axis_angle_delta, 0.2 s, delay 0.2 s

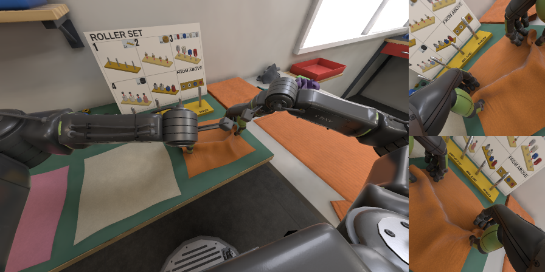R 441 -246 14, 2 1 -100, 92 39 2, 28, tips 16 31 123, 21 74 125, 4 76 125, -12 71 121, -28 74 110. L 411 -65 14, 3 -1 -100, -100 9 -3, 33, tips 16 -31 122, 21 -79 125, 4 -78 125, -12 -75 122, -27 -77 110. Base. Head -17 46. Camera 98 -24 390, 66 -21 -72, -30 -96 0

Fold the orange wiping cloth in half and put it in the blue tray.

right position: -0.1 -0.1 -0.3; rotation: -0.28 0.96 -0.04 0.6; gripper: 7.5; thumb: 0.0 -3.2 0.1; index: 0.0 1.8 0.0; middle: 0.0 1.5 0.0; ring: 0.0 1.8 0.0; little: 0.1 1.6 -0.1
left position: -0.1 0.0 -0.3; rotation: 0.60 0.79 -0.17 0.5; gripper: 7.5; thumb: -0.1 3.1 0.2; index: 0.0 -1.1 0.0; middle: 0.0 -1.4 0.1; ring: 0.0 -1.6 0.0; little: 0.0 -1.5 -0.1
base: 0.0 0.0 0.0
